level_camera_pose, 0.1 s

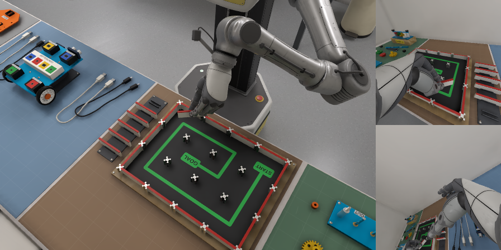R -375 396 753, 71 19 -68, -70 10 -71, 104, tips 9 -10 133, 25 112 135, 7 113 135, -11 113 131. L 1 650 493, -48 88 -3, -7 0 100, 0, tips 17 -43 133, 18 -59 135, 7 -49 68, -11 -46 60. Base. Camera 739, -2 82 56, 100 2 0
R406599438571519432430510429104t500500500i500500500m500500500r500500500 L500662373452588497493500600000t500500500i500500500m500500500r500500500 B500500500

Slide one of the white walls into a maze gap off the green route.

L507662368454588488476501597000t504470484i507531483r500501501
